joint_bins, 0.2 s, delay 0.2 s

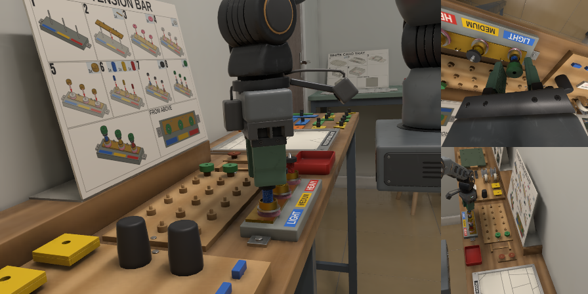R joints -59 36 95 0 49 34, 312 420 69, 0 -1 -100, -42 91 -1, 36. Torso joints 483. Camera 182 906 202, 36 -91 -19, -93 -35 -8

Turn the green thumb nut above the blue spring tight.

128 128 128 127 128 49 99 128
